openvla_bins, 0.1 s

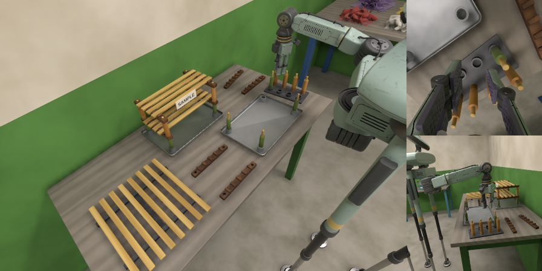R 387 -339 1130, 10 69 71, -23 -68 69, 34. Base. Camera 1552, -10 -68 -73

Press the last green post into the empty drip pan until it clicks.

125 122 135 129 126 126 71 128 128 128
